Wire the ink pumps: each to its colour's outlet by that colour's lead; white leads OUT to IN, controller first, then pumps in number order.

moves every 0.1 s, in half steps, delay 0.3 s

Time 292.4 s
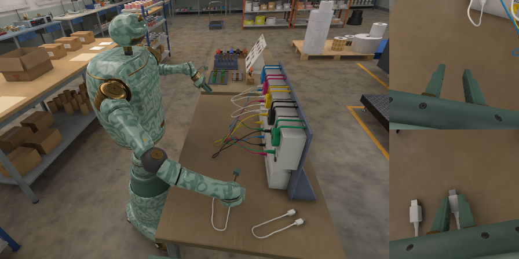C535 R532699412514574566598500479015e459629389 L520663587566574489484500401032e421634628

R498494502
R498484502
R500464500
R500440498500502500500
R502418500502508500500
R502402500502514500500
R504388499502520498500
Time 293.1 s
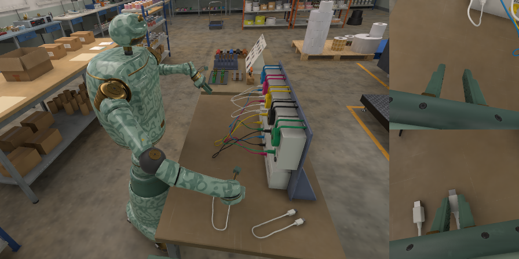C535 R531695412514574566598500479015e457627387 L520663587566574489484500401032e421634628

R504378499500526498500e458438454
R504376499500528500500e461434460
R504376499502528500500
R506376499502530500500
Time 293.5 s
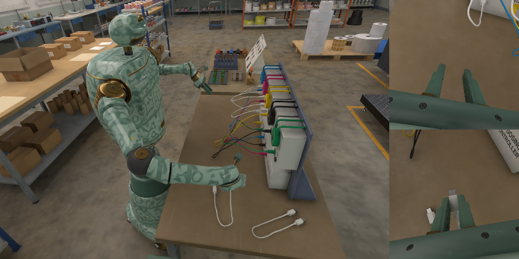C535 R532676412520574564595500470015e450618378 L520663587566574489484500401032e421634628

R506374497502534500500
R505376497502538500500
R505374497500542500500
R507374495500544500500
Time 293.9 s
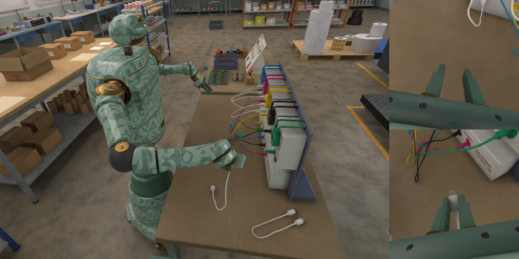C535 R533650411533574558587500450015e442606371 L520663587566574489484500401032e421634628

R506376497502546500500
R502384502502544500500e496452499
R494392513500542500500
R476416541500536500500
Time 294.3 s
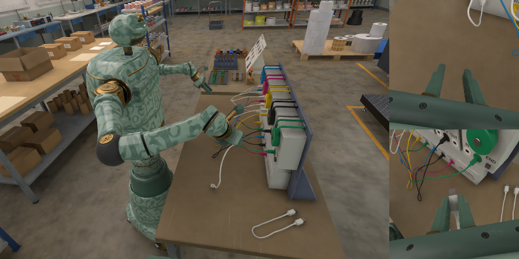C535 R534623410549574546569500427015e438596368 L520663587566574489484500401032e421634628

R462444571500530500500
R461464593500526500500
R469474609502526500500
R482484615502528500500
